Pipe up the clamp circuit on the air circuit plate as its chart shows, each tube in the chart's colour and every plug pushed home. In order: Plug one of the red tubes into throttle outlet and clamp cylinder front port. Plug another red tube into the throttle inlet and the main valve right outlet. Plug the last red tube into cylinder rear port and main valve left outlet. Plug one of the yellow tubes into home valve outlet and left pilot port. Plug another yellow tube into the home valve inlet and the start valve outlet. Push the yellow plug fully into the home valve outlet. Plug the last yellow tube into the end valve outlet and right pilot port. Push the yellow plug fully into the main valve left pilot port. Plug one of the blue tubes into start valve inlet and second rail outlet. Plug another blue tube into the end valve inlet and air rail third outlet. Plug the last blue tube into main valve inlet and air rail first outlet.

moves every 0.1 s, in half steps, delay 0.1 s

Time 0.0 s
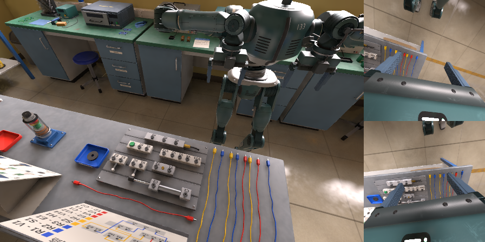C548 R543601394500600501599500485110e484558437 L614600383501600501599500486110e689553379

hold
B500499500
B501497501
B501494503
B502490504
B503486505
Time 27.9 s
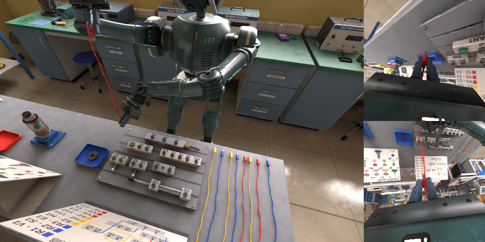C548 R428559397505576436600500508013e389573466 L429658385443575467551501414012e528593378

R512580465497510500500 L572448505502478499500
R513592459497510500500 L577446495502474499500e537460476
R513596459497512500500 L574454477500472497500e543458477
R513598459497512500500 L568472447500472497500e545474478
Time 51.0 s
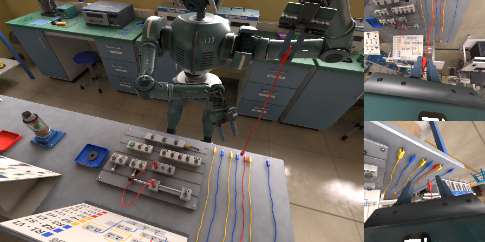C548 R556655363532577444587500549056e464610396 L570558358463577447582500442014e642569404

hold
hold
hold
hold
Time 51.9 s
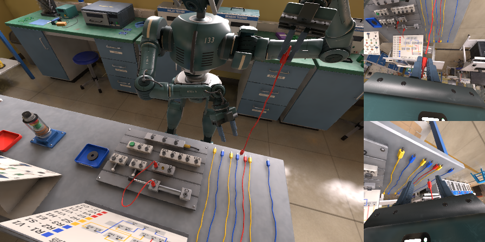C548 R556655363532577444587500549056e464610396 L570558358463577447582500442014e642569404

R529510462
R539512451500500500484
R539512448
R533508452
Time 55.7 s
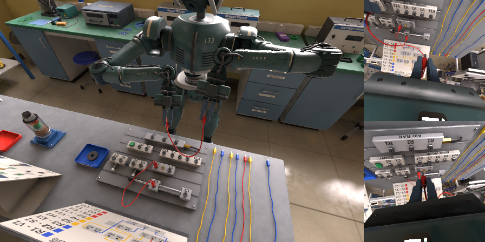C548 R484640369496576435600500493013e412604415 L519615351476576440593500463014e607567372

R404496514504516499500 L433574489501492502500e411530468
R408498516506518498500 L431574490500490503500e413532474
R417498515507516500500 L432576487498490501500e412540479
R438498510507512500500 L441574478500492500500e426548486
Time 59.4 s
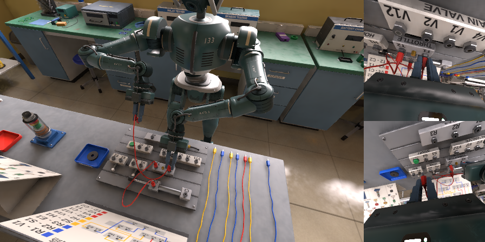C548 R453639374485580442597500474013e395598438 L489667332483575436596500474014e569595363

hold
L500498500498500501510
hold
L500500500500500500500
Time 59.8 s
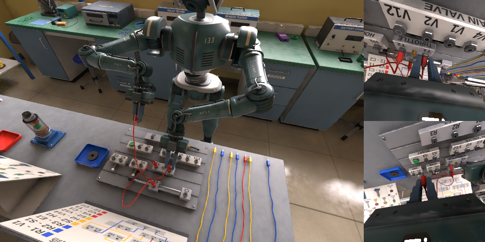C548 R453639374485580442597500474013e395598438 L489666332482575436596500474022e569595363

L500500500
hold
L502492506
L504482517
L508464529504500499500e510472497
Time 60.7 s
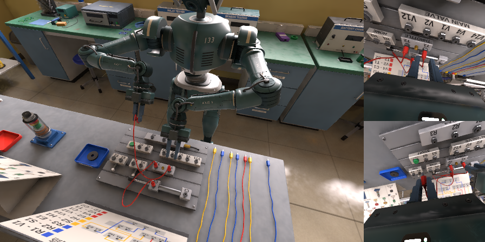C548 R453639374485580442597500474013e395598438 L492655341484580442596500474024e572587362

R502500499 L548466564536500489500
R513502494 L557482567536500489500
R527508486498500501500 L561490569536500489500e550490504
R549516473 L564492570537500491500e549490507
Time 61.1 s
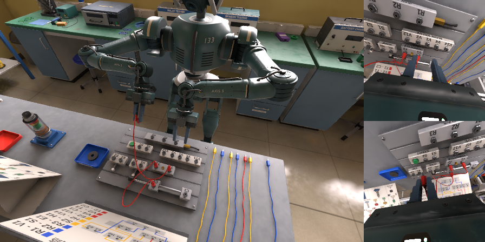C548 R454639374485580442597500474013e395599437 L502646354490593464596500474037e581582363

R568522464496500501500 L565492567537500491500
R580524458e563520419 L567492553538500488500
R585526457496500501500 L570492536538500488500
R585526454494500502500 L575494506537500491500
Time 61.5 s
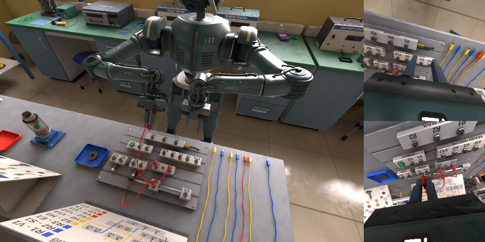C548 R468644366484579441597500474013e406603422 L516644368498600491596500474037e592581365

R584526455496500501500 L581498479537500491500
R576526456496500501500 L583500465537500491500
R563530458e562514463 L584502463536500489500
R538534463497498500500e539510479 L583512465536500489500
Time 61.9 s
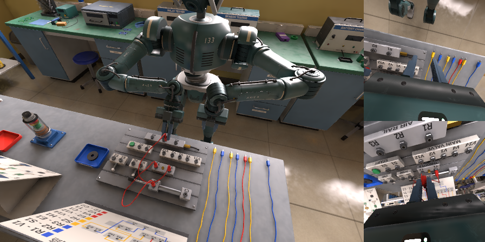C548 R486650356483577438596500473013e424609408 L534643366504598520596501474037e606584369

R516534467 L582524471536500489500
R501528474 L582532474536500489500
R497516485 L581536477535500490500e508520504
R498508494500500500500 L581540477535500490500e496518498
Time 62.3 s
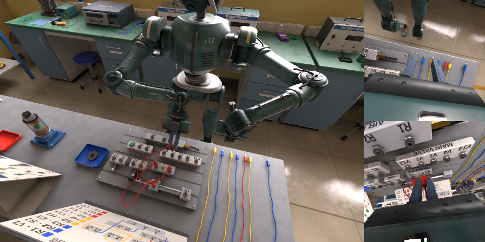C548 R492657348483576437596500474013e430612405 L552648359512588546597501474037e611588371

L581540477535502490500e484520492
L574542480532502490500e474512487
L563544482527500490500e468512486
L541548486518500494500e466520487
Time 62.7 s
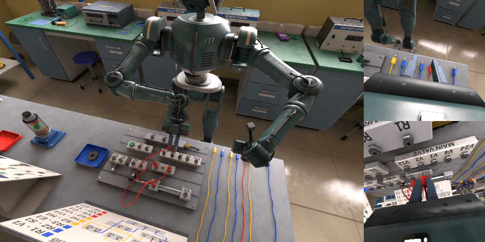C548 R491658348483576437596500474013e430612405 L570657354518571568597501474037e608592370

L521554492508502497500
L508544497
L502530499
L499514498500500500500
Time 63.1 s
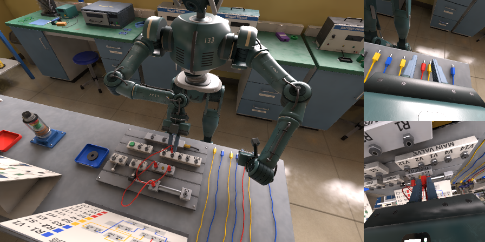C548 R491658348483576437596500474013e430612405 L576667352520564574596500474037e602597368

L500506500
hold
hold
R500504500
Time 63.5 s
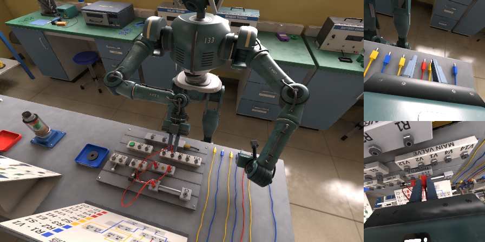C548 R491658348483576437596500474013e430612405 L576669352520564574596500474037e602599368

R500510500498500501500
R501514502
R501514502497500500500
R500514500
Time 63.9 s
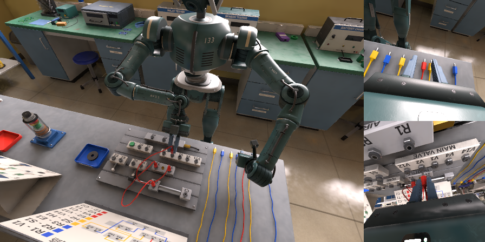C548 R492660348483575436596500474013e430613405 L576669352520564574596500474037e602599368

R500514500
R500510500
R500508500
hold
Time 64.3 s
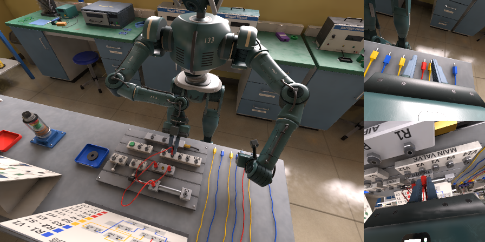C548 R491662348483574436596500474013e430614406 L576669352520564574596500474037e602598368

hold
R500502497
R500496497
R500488497
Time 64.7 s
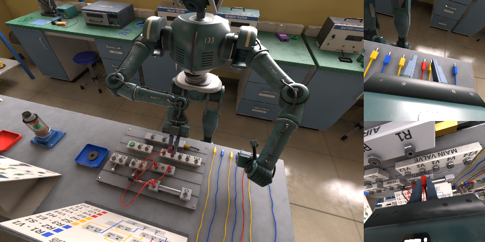C548 R491662348483575436596500474013e430615406 L576669352520564574596500474037e602599368

R502482499
R500484500
R500488500
hold
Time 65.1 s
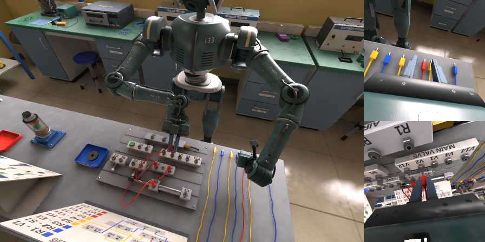C548 R492659348483575436596499474013e430613405 L576669352520564574596500474037e602599368

R500498500
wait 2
R498504501
R498508501
R500510500498500501500
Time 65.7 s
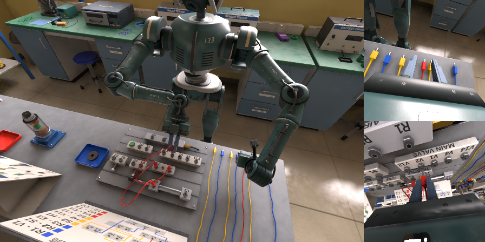C548 R491659348483575436596500474013e430613406 L576669352520564574596500474037e602598368

R500512500
R500514500
R500512500e502498499
R500508500
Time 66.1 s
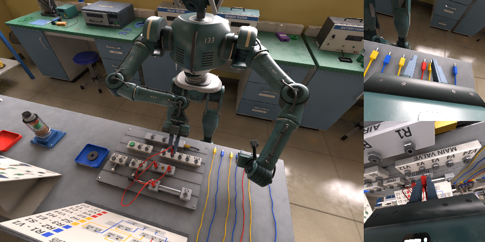C548 R491662348482574435596500474013e430615406 L576669352520564574596500474037e602598368

R499506498
R499506498
hold
hold
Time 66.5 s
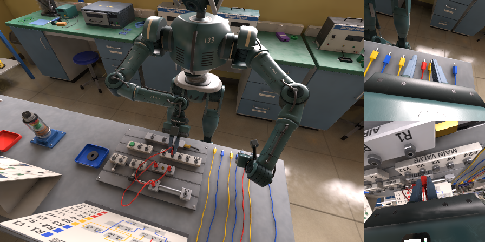C548 R491662348482574435596500474013e430614406 L576669352520564574596500474037e602598368

R500508500
R500512500
R500518500
R500522500
R500524500
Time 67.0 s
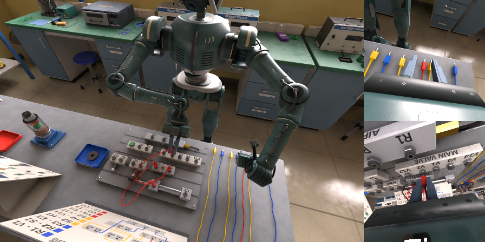C548 R491663348482574435596500474013e430615406 L576669352520564574596500474037e602598368

R500524500
R500512500
R500508500
R500502500
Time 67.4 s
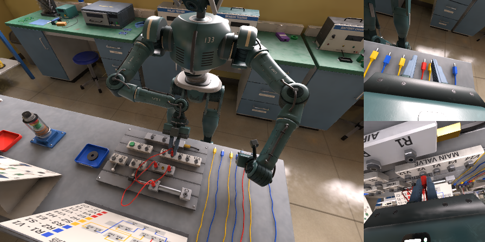C548 R491665348482573435596500473013e430616406 L576669352520564574596500474037e602598368

R499498498
hold
R500496500
hold
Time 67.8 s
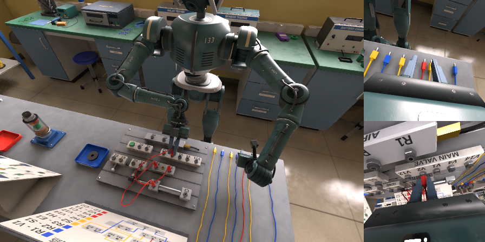C548 R491665348483575436596500474013e430616406 L576669352520564574596500474037e602598368

hold
R500496500498500501510
hold
hold
R500502500
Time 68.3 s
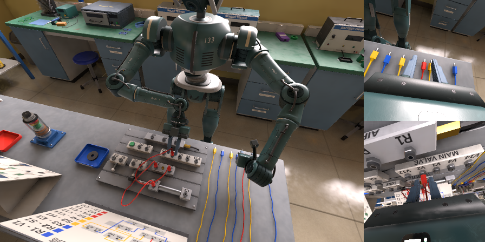C548 R491664348482574435596500474023e430615406 L576669352520564574596500474037e602598368

R501498504 L500504500500500500480
R503490510 L500508500
R504478519503500500500 L500516500
R509464530506500498500 L500526500
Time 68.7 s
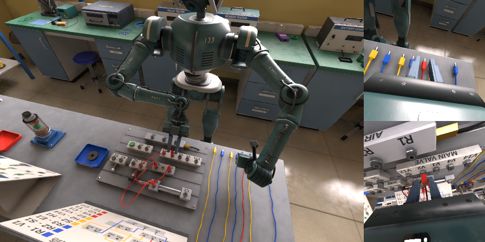C548 R492662350482574435596500474023e430615406 L576670352520564574596500474019e601599368

R512450541512500496500e497476492 L500528500
R512440548518500494500e502470489 L502526499
R511446544521500495500e503478490 L502522499
R510462532518500497500e504486492 L500516500
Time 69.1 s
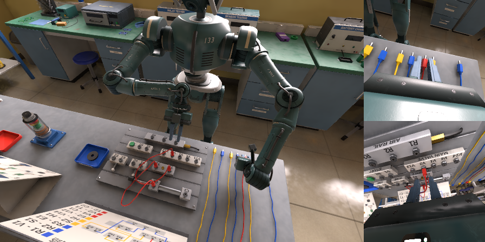C548 R494651359485581443597500474023e429611405 L577675352520564574596500474017e599602367

R507478517510500497500e505488494 L498514501
L500514503498500501500
R500500500
hold
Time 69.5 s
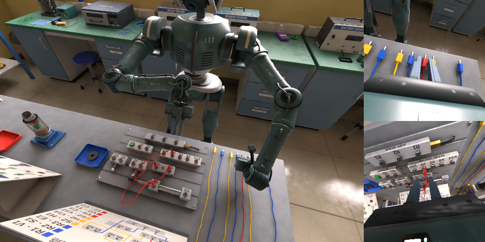C548 R495647362486585449597500474023e430608404 L577676352521564574596499474017e598603367

L498512501500500503483
hold
hold
hold
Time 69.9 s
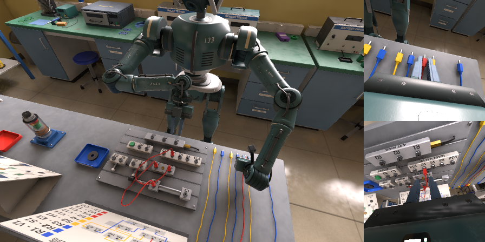C548 R495647363486585449597500474023e430608404 L577676352521563575596499473013e598603367

hold
hold
hold
hold
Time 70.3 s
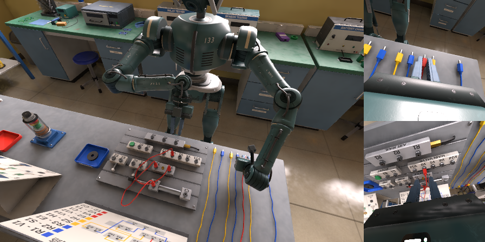C548 R495647363486585449597500474023e430608404 L577676352521563575596499473013e598603367

R499500496
hold
R500502497
hold
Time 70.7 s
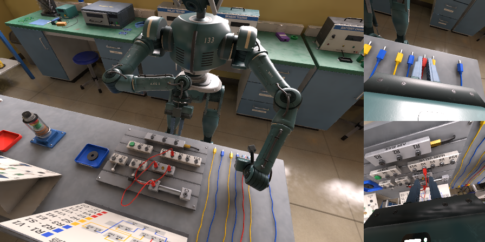C548 R495647362486585449597500474023e430608404 L577676352521563575596499473012e598603367

hold
L498512501497500502510
L498512501497500502506
hold
L501500502
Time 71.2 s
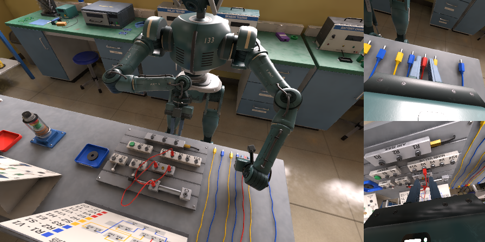C548 R495647362486585449597500474023e430608404 L576677352521564574596500473020e598604367

L501498502500500500518
L497492500
R500500500 L497484500
L497472500
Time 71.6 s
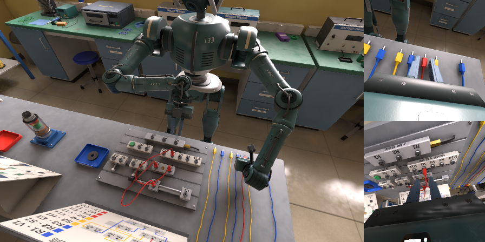C548 R495647362486585449597500474023e430608404 L576677352521564574596500473028e599603367

L496464501
L496470501
L497480500
L498490501
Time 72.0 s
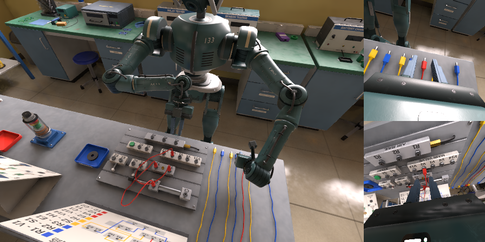C548 R495647362486585449597500474023e430608404 L576670352521564574596500473036e601600368

hold
L500500500
hold
L500502500500500500484
L502506499
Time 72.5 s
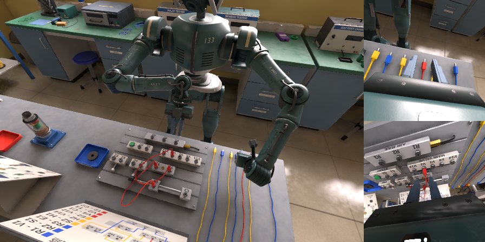C548 R495647362486585449597500474023e430608404 L575669352521564574596500473036e602599368

L502512499
L503522500
L503528500e488510496
L503528500
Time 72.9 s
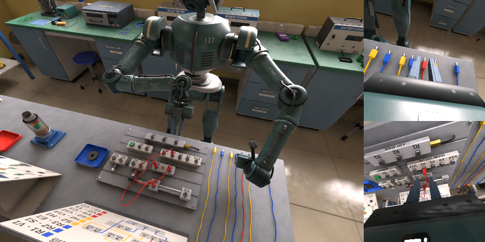C548 R495647362486585449597500474023e430608404 L576672352521564574596500473020e601601368

L502524499
L502518499
L500510500
hold
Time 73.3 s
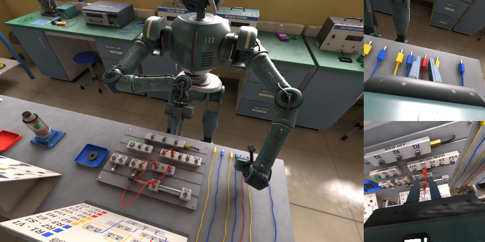C548 R495647362486585449597500474023e430608404 L576677352521564574596500473020e598603367

hold
L500500500500500500480
hold
hold
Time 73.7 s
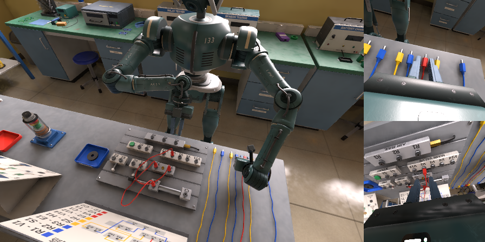C548 R495647362486585449597500474023e430608404 L576677352521564574596500473017e598603367

hold
hold
hold
L500488500
L500472500498500501500
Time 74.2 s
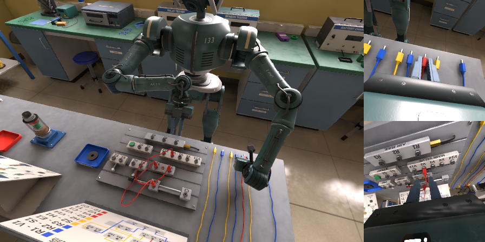C548 R495647362486585449597500474023e430608404 L576677352521564574596500473014e598603367

L500454503492500503500
L499442506486502508500
L497436507478504511500
L496436508472506512500e564442528
